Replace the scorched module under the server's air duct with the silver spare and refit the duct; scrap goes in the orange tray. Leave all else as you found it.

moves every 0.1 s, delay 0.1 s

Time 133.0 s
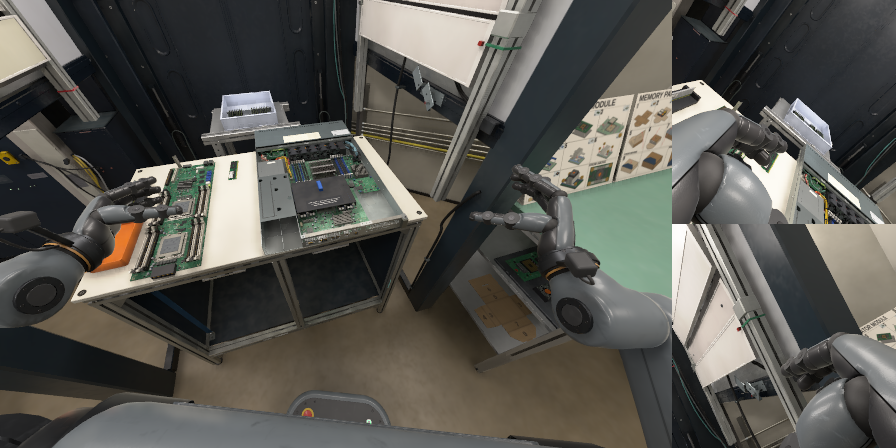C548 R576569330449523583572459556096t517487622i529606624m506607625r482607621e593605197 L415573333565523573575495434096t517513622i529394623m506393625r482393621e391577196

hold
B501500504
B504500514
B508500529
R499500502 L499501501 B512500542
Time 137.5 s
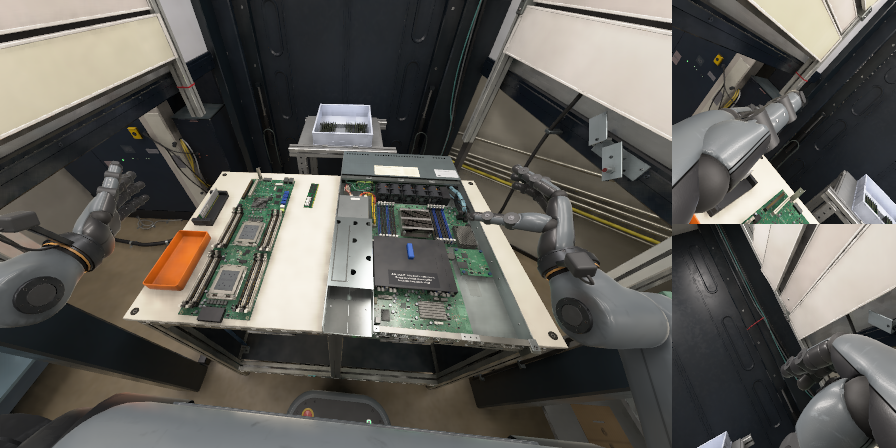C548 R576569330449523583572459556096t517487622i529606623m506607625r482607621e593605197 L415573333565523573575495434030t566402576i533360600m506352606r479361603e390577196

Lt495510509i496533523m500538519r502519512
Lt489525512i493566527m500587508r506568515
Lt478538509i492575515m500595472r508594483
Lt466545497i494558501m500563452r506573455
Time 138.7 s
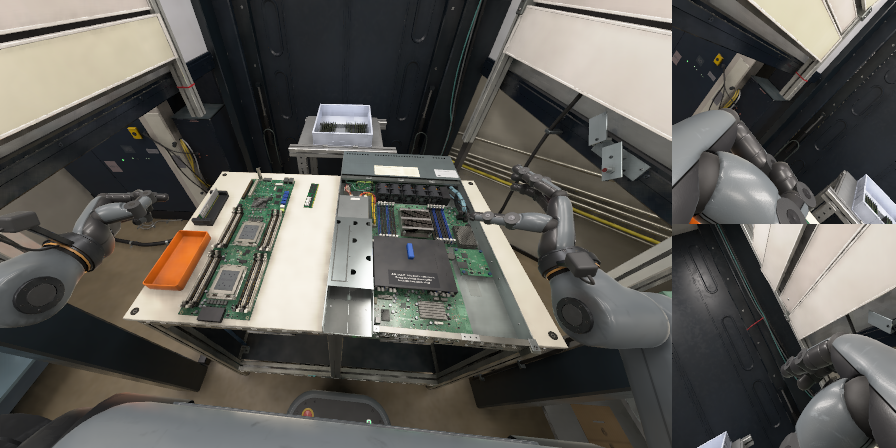C548 R576569330449523583572459556096t517487622i529606623m506607625r484585621e593605197 L415573333565523573575495434000t534454587i522466618m506456575r487460567e390577196

Rr503456450 Lt493506495
Rr501482462 Lt494506494
Rr500497480 Lt494506494i501485507
Rr500500492 Lt494507495i501484508
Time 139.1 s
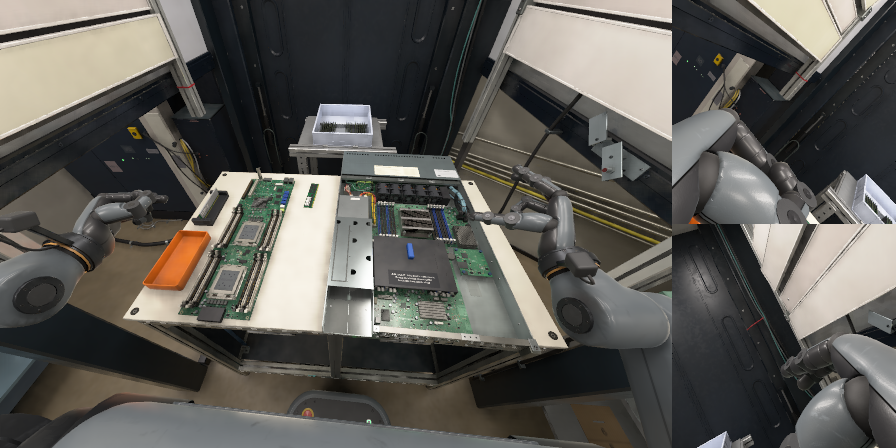C548 R576569330449523583572459556096t517487622i529606623m506607625r487540571e593605197 L415573333565523573575495434000t535455586i522471614m506456575r487460567e390577196

Rt500502501i500498501m500498500r500500495 Li501482509
R500495500t500507502i499493501m500492500 Lt495507495i501482509
R500490500t500511502i499489501m500488500
R500492499t500510501i499488500m500488500
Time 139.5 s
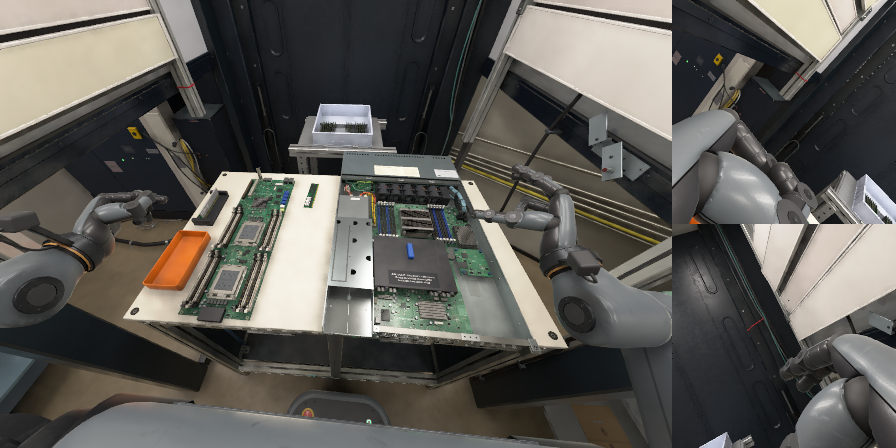C548 R576567330449523583572459556089t517493624i528598625m506600625r487540567e593606198 L415573333565523573575495434000t535456585i522471613m506456575r487460567e390577196

Rt500512500i499489500m500488500 Li501483509
Rt500510500i499488500m500488500 Lt497501498i501493503
R500500500t500510500i499488500m500488500 Li500498501
Rt500512500i499488500m500488500 Lt497500498i500499501
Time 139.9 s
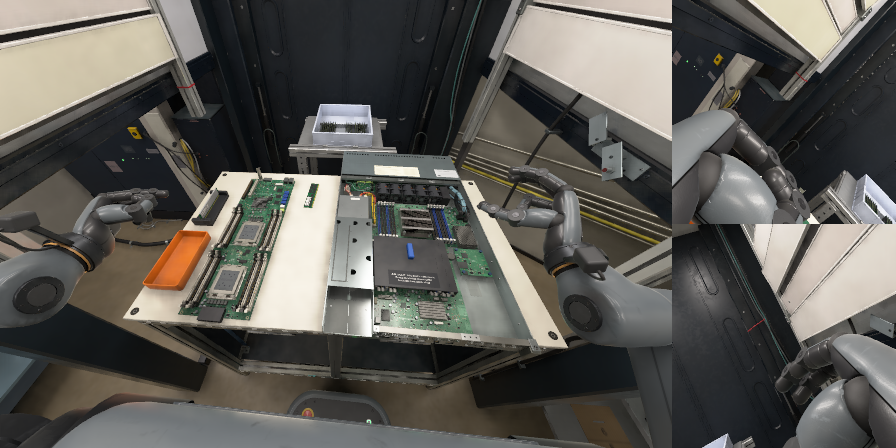C548 R576566329449523583572459556061t517507624i527583625m506584625r487540567e593606198 L415573333565523573575495434000t529459582i524453623m506456575r487460567e390577196

Rt500510500i499488500m500488500 Lt497499498
Rt500510500i499488500m500488500 Li500501500
Rt500509500i500495500m500493500 Lt498498498
Rt500510500i500495500m500495500 Lt498498499
